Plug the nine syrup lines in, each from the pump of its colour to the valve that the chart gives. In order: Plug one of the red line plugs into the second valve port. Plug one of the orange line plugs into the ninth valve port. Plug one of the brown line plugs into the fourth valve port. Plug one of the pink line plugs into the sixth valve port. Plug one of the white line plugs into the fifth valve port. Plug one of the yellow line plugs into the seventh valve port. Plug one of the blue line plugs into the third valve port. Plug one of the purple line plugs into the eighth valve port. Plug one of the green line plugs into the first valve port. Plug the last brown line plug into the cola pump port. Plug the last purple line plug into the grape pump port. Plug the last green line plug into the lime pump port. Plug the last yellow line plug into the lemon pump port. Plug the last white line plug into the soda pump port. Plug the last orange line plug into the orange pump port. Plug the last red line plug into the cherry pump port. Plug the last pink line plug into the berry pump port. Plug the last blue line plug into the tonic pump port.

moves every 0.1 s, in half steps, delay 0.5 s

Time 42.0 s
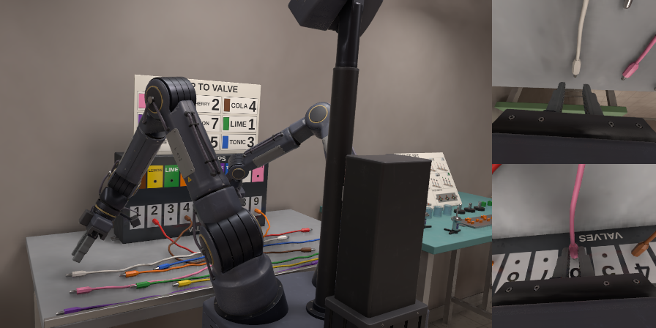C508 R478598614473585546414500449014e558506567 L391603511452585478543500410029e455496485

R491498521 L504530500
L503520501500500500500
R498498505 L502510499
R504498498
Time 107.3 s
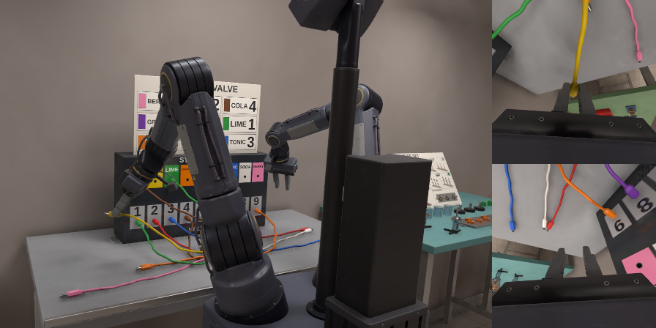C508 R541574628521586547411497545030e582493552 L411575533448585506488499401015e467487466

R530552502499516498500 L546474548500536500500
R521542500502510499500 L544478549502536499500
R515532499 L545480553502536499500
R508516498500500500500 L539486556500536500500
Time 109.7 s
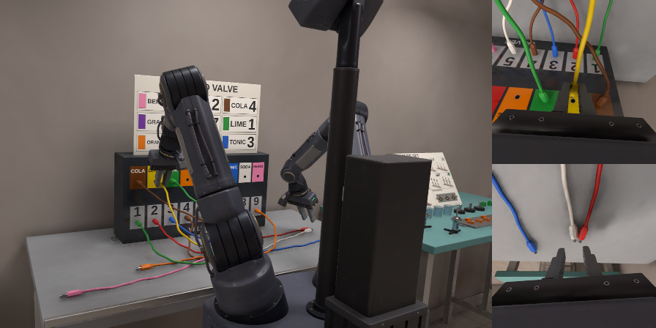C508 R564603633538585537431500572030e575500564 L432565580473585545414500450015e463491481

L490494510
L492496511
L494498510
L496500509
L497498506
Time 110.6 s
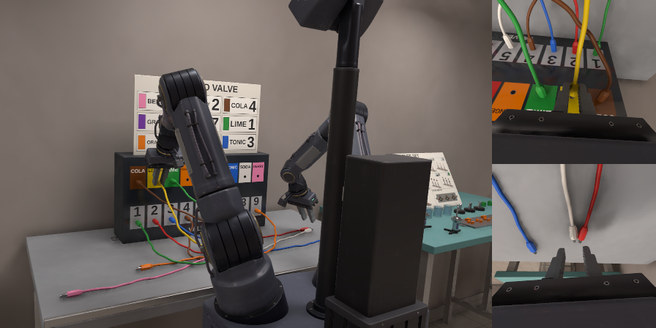C508 R564603633538585537431500572030e575500564 L429564584473585545414500450015e462492484

R490502485 L495498507
R480508472500498500500 L490498515
R481522474 L485500519
R487534480500498500500 L486500521
R493536490 L487500518
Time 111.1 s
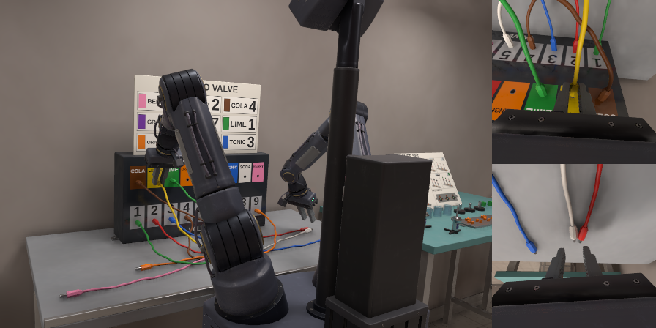C508 R563603633538585537431500572030e575500564 L429564584474585545414500450015e462492484

R498534496
R500526500 L495498503
R502518499 L500498496
R507508492e506502503 L501498493
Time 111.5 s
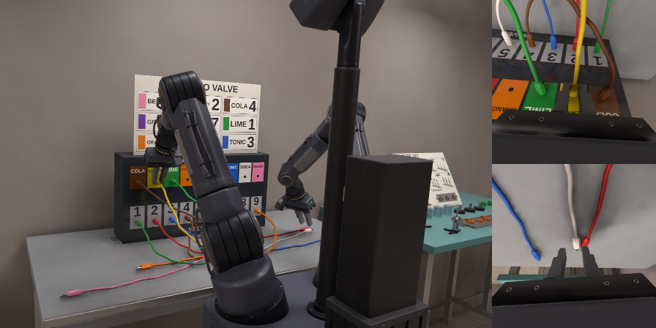C508 R560607628538585537430500571027e572501564 L428564587474586544414500450015e461494488

R517500484
R518498483
R515498490
R514500506
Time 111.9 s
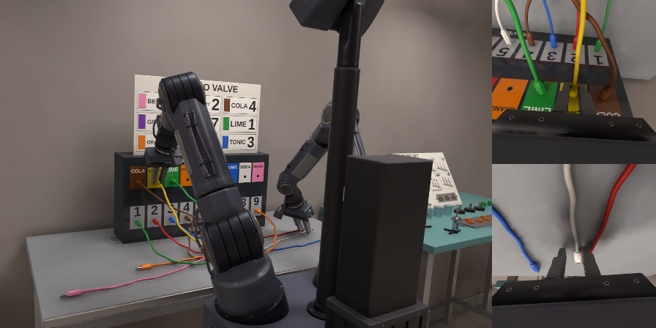C508 R560614628538585537430500571027e569503567 L428564587474586545414500450015e461494487

R514500522
R516500525
R516500517
R511498508
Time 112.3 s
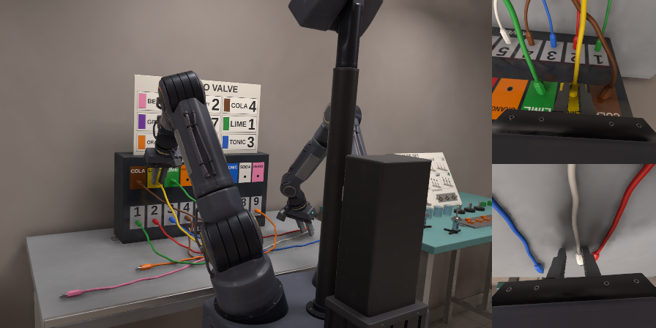C508 R563614625537585538429500571027e572502566 L428565587474585545413500450015e461493486

hold
hold
hold
hold
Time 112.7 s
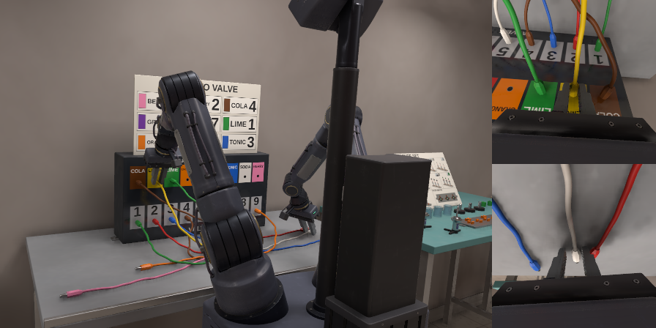C508 R566614630538585537430500571027e573503567 L428565587474585546413500450015e461493486

L501498497
hold
hold
hold
R499498498500500500474 L501498497500500500515
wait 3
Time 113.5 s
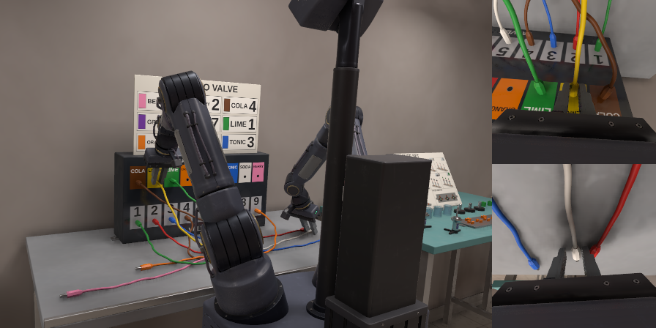C508 R566614631538585537430500571027e573503567 L428565587473585545414500450015e461493486

hold
hold
hold
hold
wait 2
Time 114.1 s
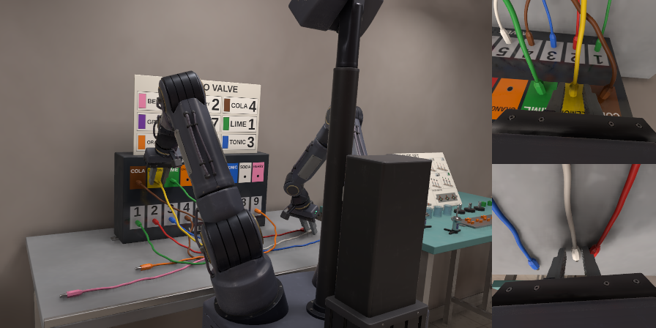C508 R566614631538585537430500571027e573503568 L428564587473585545414500450030e461493486

L501498497
R498482496500496500500 L503484485
R495462496500490500500 L509468470500498500500
R490444494500482500500 L511464458502488499500
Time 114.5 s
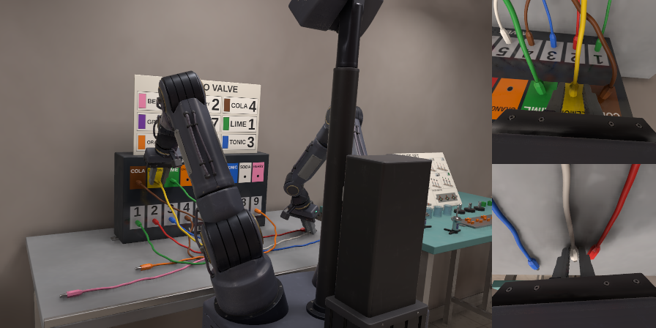C508 R566614631538585537430500571015e573503568 L428564587473585545414500450030e461493486

R486432494500474500500 L508472452500476500500
R482426496500468500500 L504484448500468500500
R477422494500464500500 L504490444500464500500
R473422492500464500500 L501496438500464500500
R469422489500464500500 L499502439500464500500
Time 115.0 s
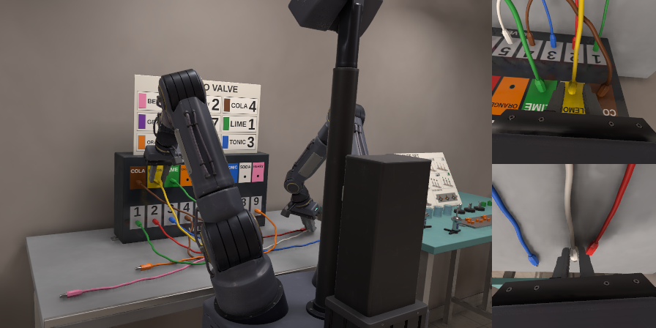C508 R565608630536585539426500567015e577500563 L429560583473585545415500448030e463491481

R464424488500462500500 L499508439498464501500
R458428486500464500500 L501510438498464501500
R451434485500464500500 L499514439500464500500
R446438484500464500500 L498518442500464500500
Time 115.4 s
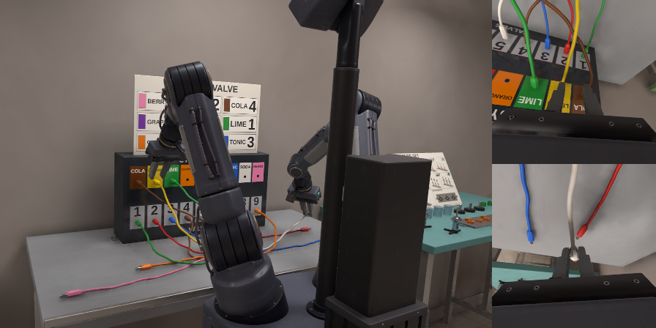C508 R561592629525585547412500547015e586493553 L430557571463585538429500429030e467488474

R439446480500464500500 L500522445500464500500
R434454479500464500500 L501528447500464500500
R427460478501464502500 L499534448500464500500
R423468480499464503500 L500536454500464500500
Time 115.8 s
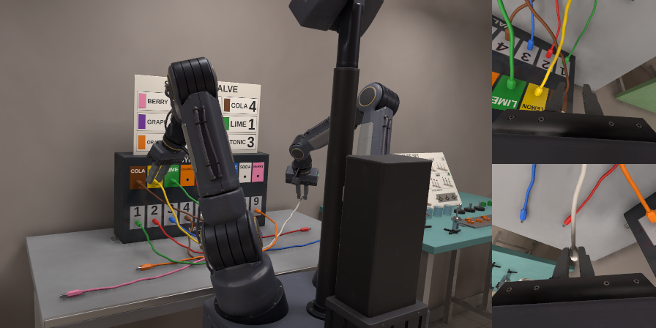C508 R553578627513585551403500524015e592490545 L430559560455585527448500414030e469487469

R420474486498464501500 L501540456498464501500
R418484492500464500500 L502544461498464501500
R423494501500466500500 L502546465500464500500
R430502508501470502500 L502548465499464498500
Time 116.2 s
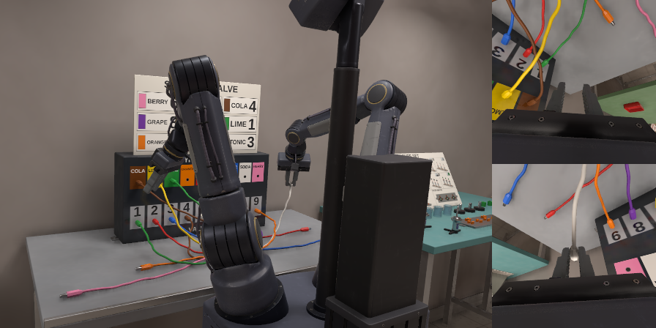C508 R538565622497585553400501493015e594489541 L430565546448585513477500403030e470486467

R444510514501476502500 L502548470499466498500
R456514515500478500500 L503550471500464500500
R469514514500486500500 L503552476500464500500
R477514512 L505552479500466500500
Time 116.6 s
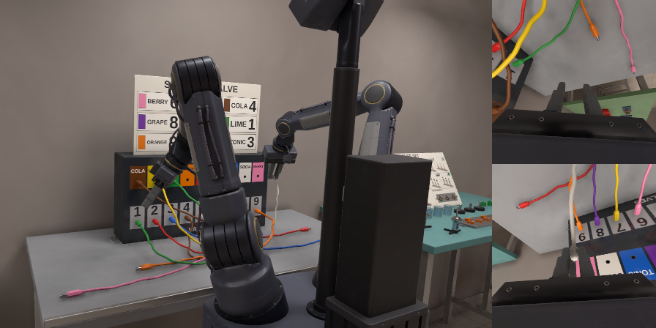C508 R520561620482585550406500466015e590490545 L430574538447585498504500400030e471487472

R487508509 L503548480500468500500
L503542485502470499500
L504536486502474499500
L503532489500478500500
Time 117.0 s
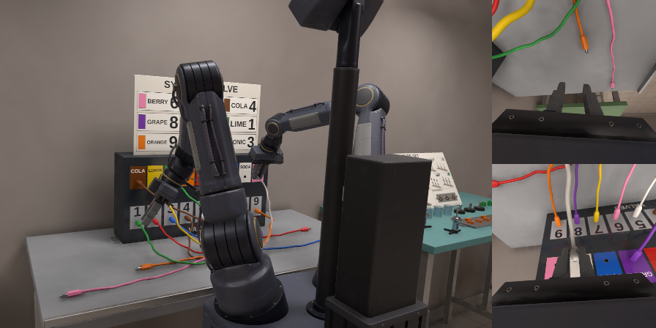C508 R509563623474585546413500450015e585493552 L430586531450585483531500405030e472488482

R501498497 L502528492500486500500
L501526493
L502516495500498500500
hold
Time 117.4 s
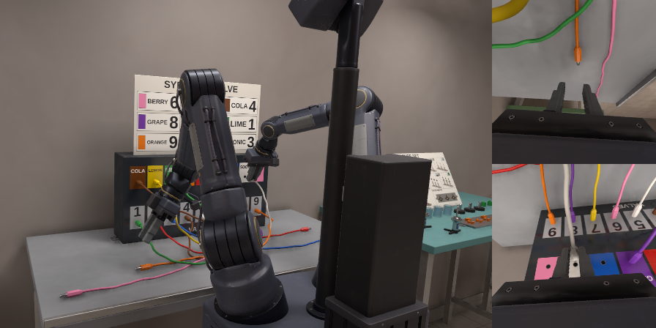C508 R506565625473585545414500449015e583493553 L431595528455585473551500414030e472491490

L502500499
hold
hold
R498496501
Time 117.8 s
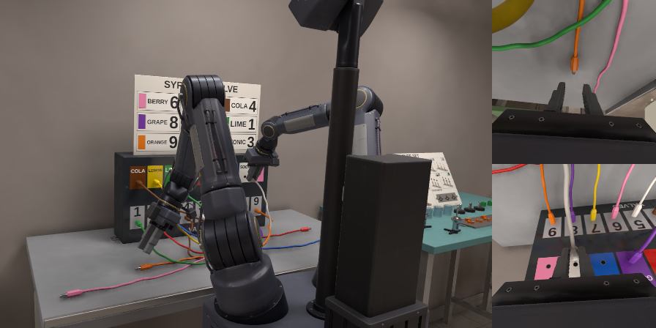C508 R506565625473585546414500449015e583493553 L431602527458585468560500420030e472493496

R495494507
R492494511
R494498510
R494500510
R494498510
R497498506
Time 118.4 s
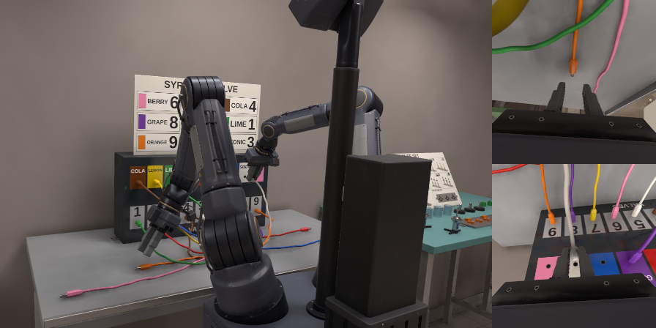C508 R506565625473585546414500449015e582494554 L431603526458585468561500420030e472494497

hold
hold
R495498507 L502516504500498500500
R491498516 L503534510
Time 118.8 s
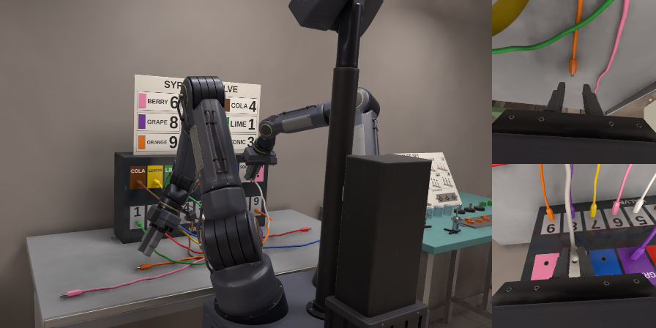C508 R504565628474585545414500449015e581495556 L431603527458585468561500420030e472494497

R487498523 L502540508500498500500
R486498521 L503538505
R488498520 L501530502
R492498511 L500522500
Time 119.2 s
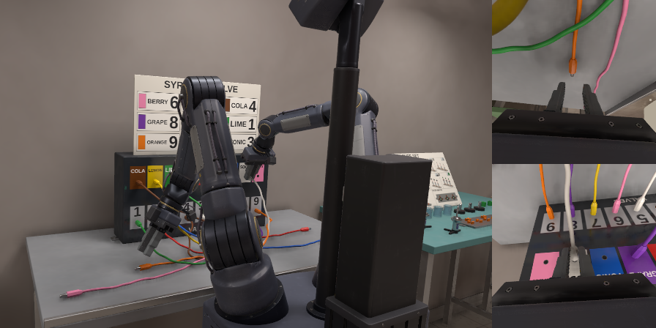C508 R504564628474585545414500450015e580495556 L432603527458585468561500421030e472494498

R496498505 L500512500
R501498497
R502498495
hold
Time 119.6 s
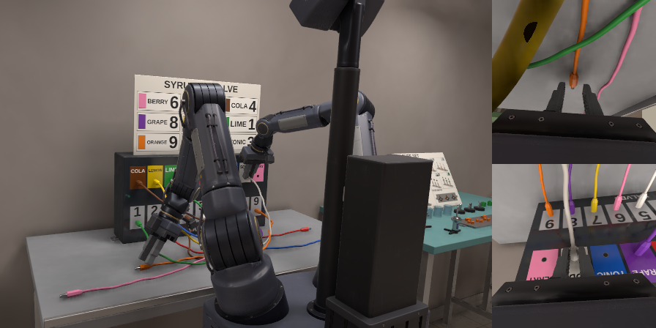C508 R503564631475586544414500450015e578497559 L432611528458585467562500421030e472499506

hold
hold
hold
R500498496501500502515 L501498497500498500471
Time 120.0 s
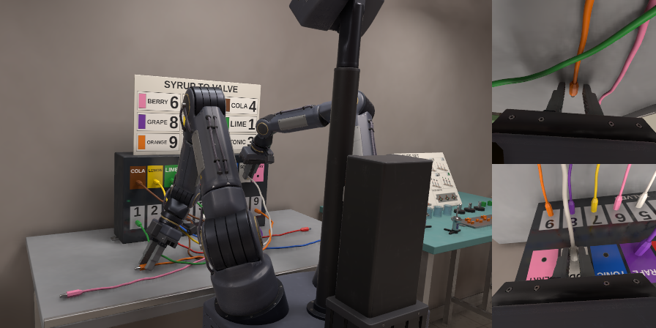C508 R503565631474585545414500449015e579496558 L432614529459585467562500421030e472499507

hold
hold
L499500498
hold
hold
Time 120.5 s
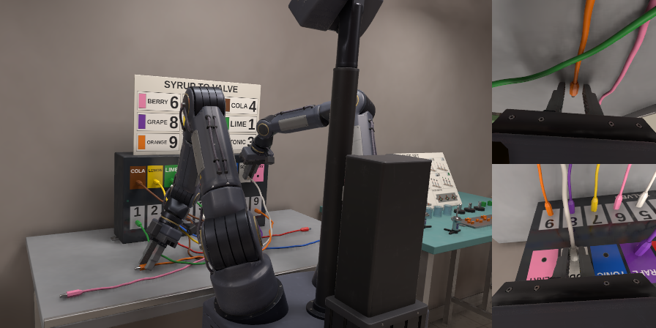C508 R503565631473585546414500450015e579496557 L432614529459585467562500422030e472499507

R506488494 L502490499500504500500
R518470488 L503472501500508500500
R533462485500508500500 L506454503501514502500
R546470489500522500500 L508442507501524502500
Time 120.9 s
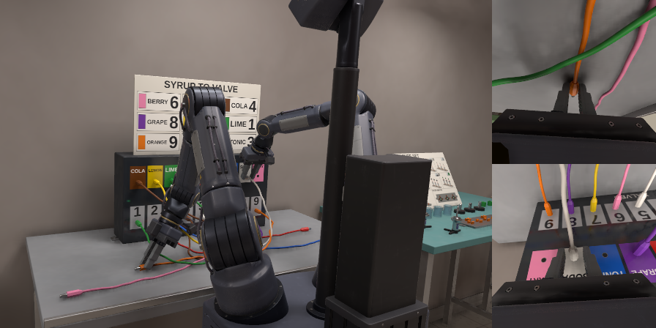C508 R502564630473585546414500449030e579496557 L432614528459585467562499422015e472499507

R555482497500530500500 L508436511500532500500
R562492505499534498500 L509434513499534498500
R565498511499536498500 L510434515500534500500
R566504512500538500500 L515432519500536500500
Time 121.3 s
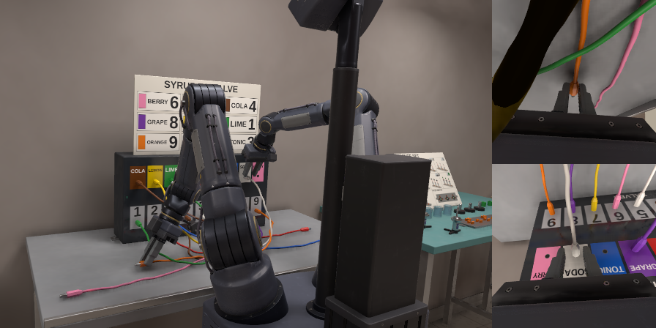C508 R506560629474585546413500452030e582494554 L433608529457585469558500418015e473496502

R563510512500538500500 L519434522500536500500
R562512514502536499500 L517438523500534500500
R560516515502538499500e501504506 L520438528500536500500
R559522513500536500500 L526440531500536500500
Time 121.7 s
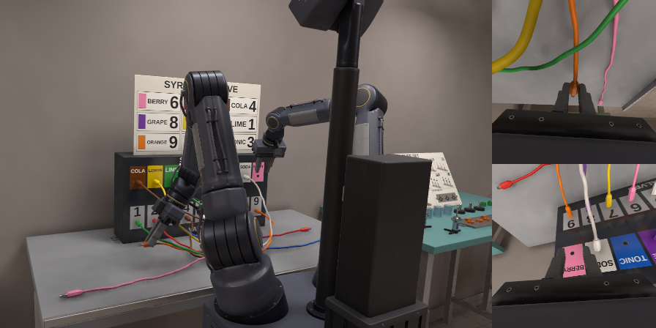C508 R519558630487585551403500475030e585492549 L434594532450585481535500406015e474490488

R559528512500536500500 L529444537500536500500
R553532510500536500500 L530448538500534500500
R548538508499538498500 L533454544500536500500
R547542507499536498500 L536460546500536500500
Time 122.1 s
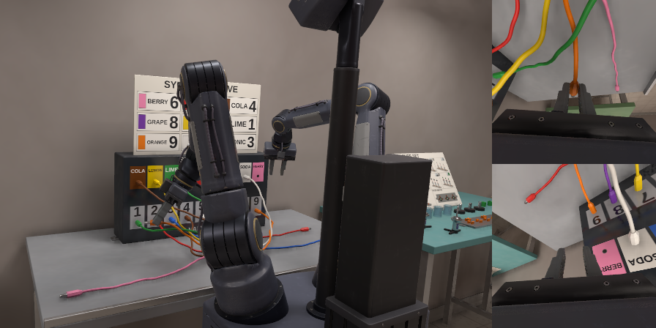C508 R533560634501585553400500503030e586491549 L438580538447585495509500400015e474487476

R541544505500536500500 L537466553502534499500
R538548502500536500500 L538470554502534499500
R534550500502536499500 L536476558500536500500
R531552499502538499500 L533480562500536500500
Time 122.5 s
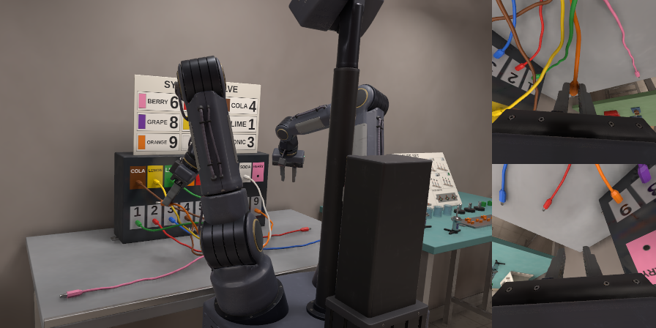C508 R544568637516585550405500531030e584493551 L445569547448585510481499402015e473486470

R528554496500536500500 L528486564502536499500
R525554496500536500500 L523490567502536499500
R522552495500536500500 L517494570502536499500
R516548496500532500500 L510500569500536500500
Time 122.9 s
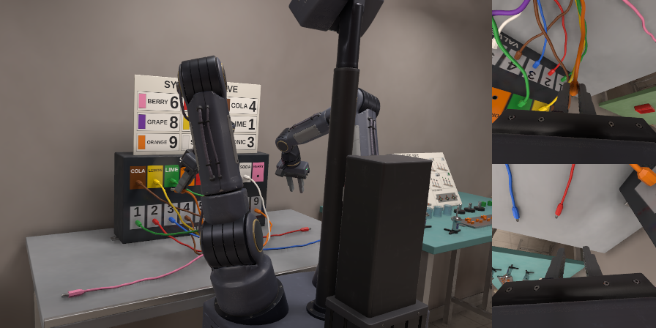C508 R553579638529585544417500556030e579495556 L453562560452585523455499411015e474486472

R513544495500528500500 L504506566500534500500
R511536494500522500500 L499510557502530499500
R508532494500516500500 L498510551502528499500
R506526494500510500500 L495510541502522499500
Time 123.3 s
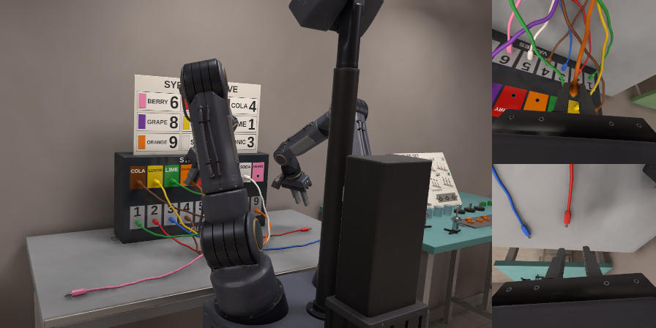C508 R558591638540585534435500576030e572500562 L458560575461585535433500426015e474487480

R505520497 L494510535502514499500
L493508529
R501500497 L495506521501502502500
hold
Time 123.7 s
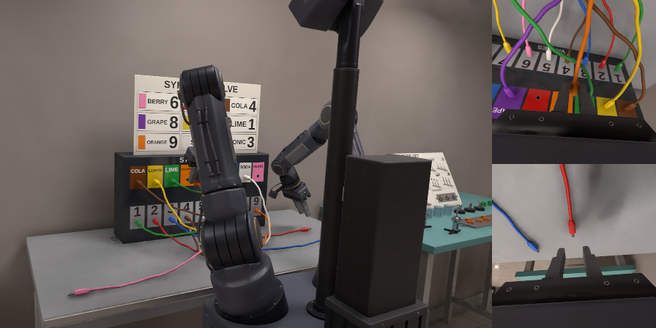C508 R561600637546585527450500586030e568504567 L458563588470585543417500444015e472490488

hold
hold
hold
L496496505
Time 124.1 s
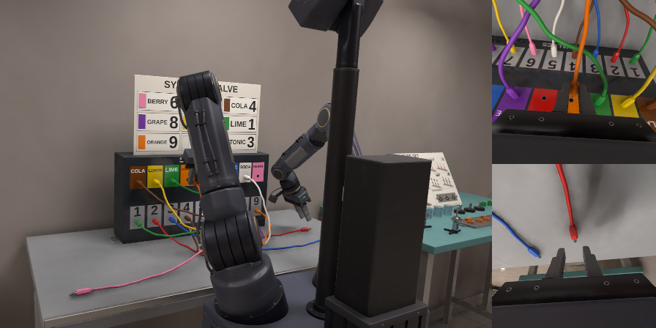C508 R561603637546585526451500587030e567505568 L456565595473585546414500449015e470493493

L493494513
L491496514
L492498511
L493498508
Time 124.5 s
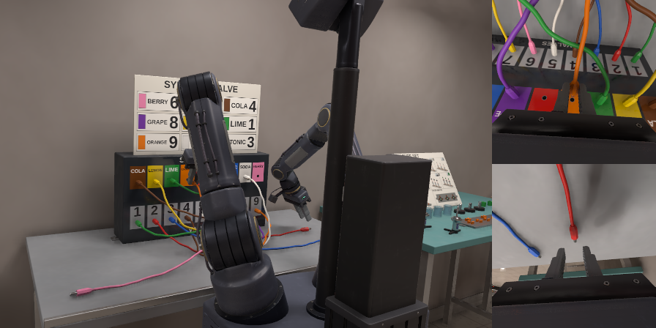C508 R561603637546585526451500587030e567505568 L456565596473585546414500449015e470493493

L493498508
L496498505
hold
hold
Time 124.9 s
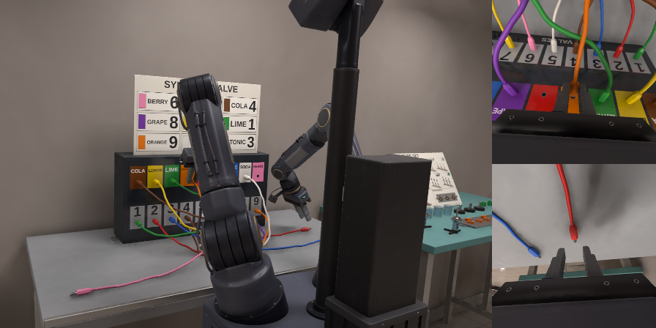C508 R561603637546585526451500587030e567505568 L454564599473585546414500449015e470494496

hold
hold
R500518500500498500500 L493498508
R498536501500494500500 L489498517
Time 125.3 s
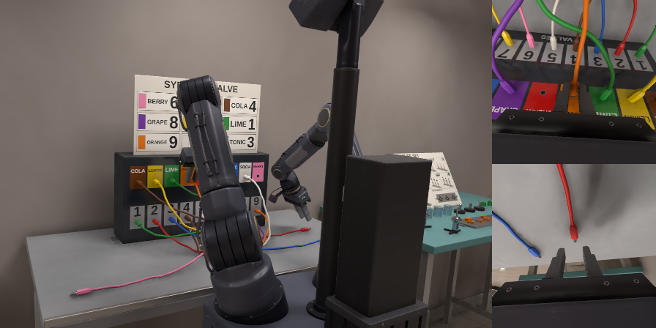C508 R561603637546585526451500587030e567505568 L454564600473585546414500449015e470495497

R498540501 L486500521
R498536501500496500500e495516516 L486500521
R500530500e497514515 L486500521
R500522500e496510509 L491500512
R497512499e497506504 L496500505
L500500496
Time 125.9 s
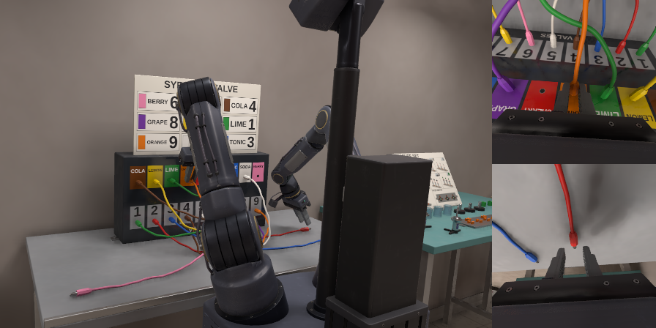C508 R561608637546585527449500586030e566507570 L453564601473585545414500449015e469495499

hold
hold
L501498497
hold
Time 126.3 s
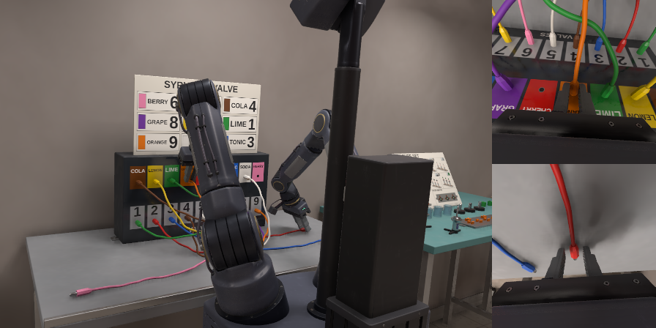C508 R561614637545585527448501585030e564510573 L452564602473585545414500449015e469496500

hold
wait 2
R501496497
hold
R501498497
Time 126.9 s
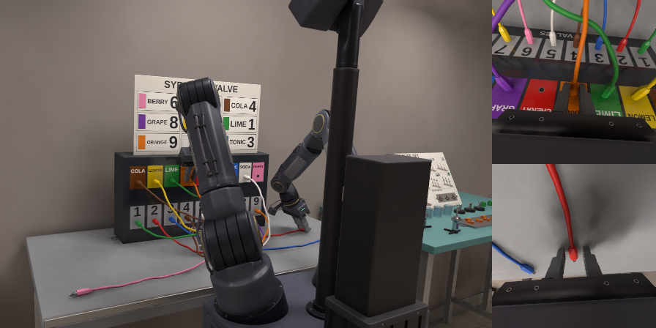C508 R561614638545585527448501585030e565510573 L452564602473585546414500449015e469496499

hold
hold
R501498497502500499471 L500498496500500500515
hold
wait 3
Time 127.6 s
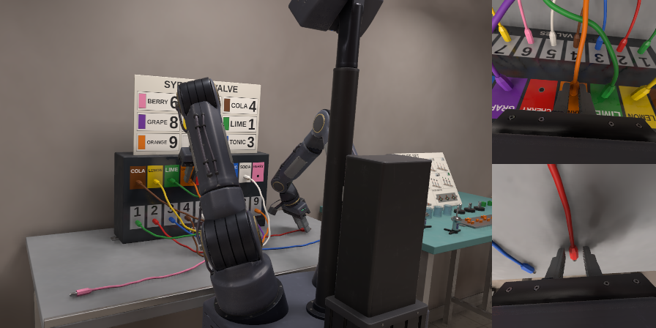C508 R561614637545585527448500585030e565510573 L452564602473585546414500449015e469496499

hold
hold
hold
R498488496501498502500 L500490491
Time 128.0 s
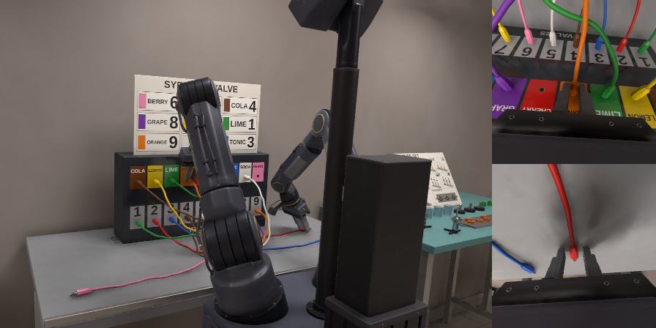C508 R561614637546585528448500585017e564510572 L452564602473585546414500449029e469495499

R494468489501494502500 L498474476
R490444481500488500500 L485464456500496500500
R483428477500478500500 L461468437500488500500
R476420472500470500500 L441480428500478500500
R470416469499466498500 L430490424500468500500
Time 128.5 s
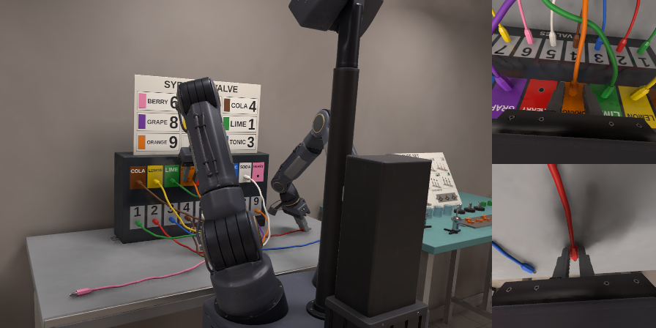C508 R561614637546585528448500585014e565509572 L452564602473585546414500449030e469495498

R464418467499464498500 L428498425500464500500
R455420463498464501500 L424502427500462500500
R450428459498466501500 L425506429500464500500
R443432458500464500500 L421510429500462500500
